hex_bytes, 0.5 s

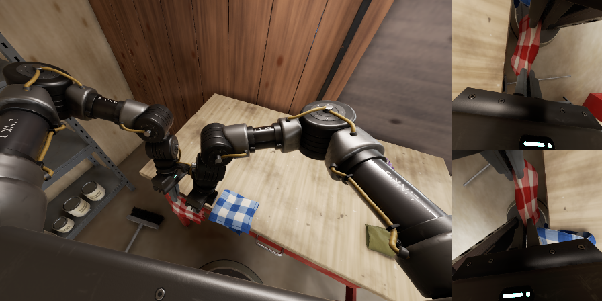R -95 573 218, -26 95 -17, 41 27 87, 5. L -177 573 259, 2 95 -31, -44 -27 -86, 4. Base. Camera 1447, 0 77 64, 100 0 0

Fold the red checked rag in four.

8099757668BB8097FCF0681D68D7727538117F7FFF800800800
